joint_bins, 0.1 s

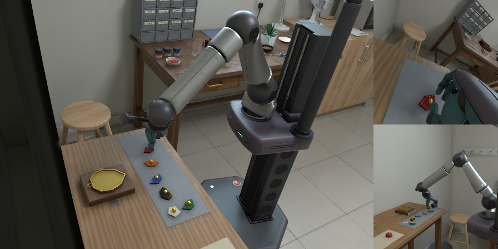R joints -28 39 -3 88 -29 77 135, 512 103 23, 0 0 -100, -13 -99 0, 8, tips 18 30 106, 18 63 107, 6 43 74, -10 40 66, -21 39 60. Torso joints 574. Camera 699 938 721, -29 -77 -57, -96 27 11

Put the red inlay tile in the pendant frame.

128 130 128 128 128 126 129 23 128 128 128 128 128 128 128 128 128 128 128 128 128 128 128 128
